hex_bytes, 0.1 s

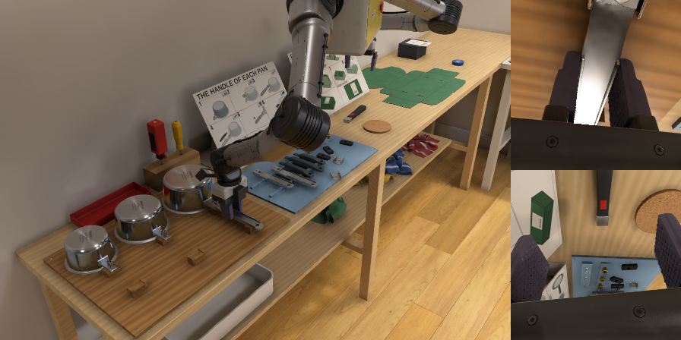R 399 683 1952, -6 99 -12, 91 0 -42, 94. L -106 832 1176, 0 100 0, 66 0 75, 28. Base. Camera 865, -2 51 86, 100 4 0

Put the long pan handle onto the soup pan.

8008008008008008000008008008008008008008C3800800800
